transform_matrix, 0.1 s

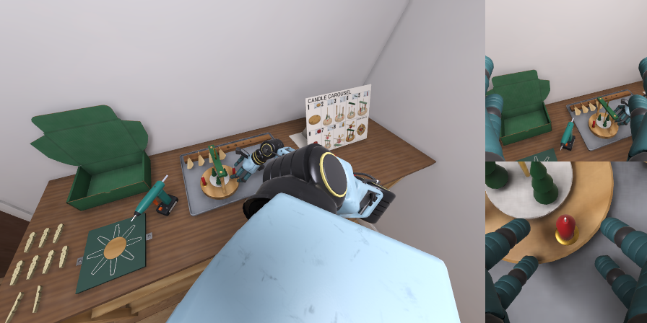R 314 -460 59, 57 16 -80, 26 -97 -1, 55, tips 19 -36 131, 19 35 131, -19 34 131, -19 -34 131. L 349 135 685, 47 -88 -7, -88 -47 -1, 112, tips 19 66 131, 19 -66 131, -19 -66 131, -19 66 131. Base. Head -63 49. Camera 87 -70 655, 30 -58 -76, -89 -46 0
right matrix: 0.777 0.261 0.573 0.314 0.204 -0.965 0.163 -0.460 0.596 -0.010 -0.803 0.059; gripper: 0.055; thumb: 0.019 -0.036 0.131; index: 0.019 0.035 0.131; middle: -0.019 0.034 0.131; ring: -0.019 -0.034 0.131
left matrix: 0.028 -0.880 0.474 0.349 -0.066 -0.475 -0.878 0.135 0.997 -0.007 -0.071 0.685; gripper: 0.112; thumb: 0.019 0.066 0.131; index: 0.019 -0.066 0.131; middle: -0.019 -0.066 0.131; ring: -0.019 0.066 0.131
base: 0.000 0.000 0.000
head: -1.091 0.858

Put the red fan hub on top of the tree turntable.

right matrix: 0.777 0.261 0.573 0.314 0.204 -0.965 0.163 -0.459 0.596 -0.010 -0.803 0.059; gripper: 0.058; thumb: 0.019 -0.037 0.131; index: 0.019 0.037 0.131; middle: -0.019 0.037 0.131; ring: -0.019 -0.036 0.131
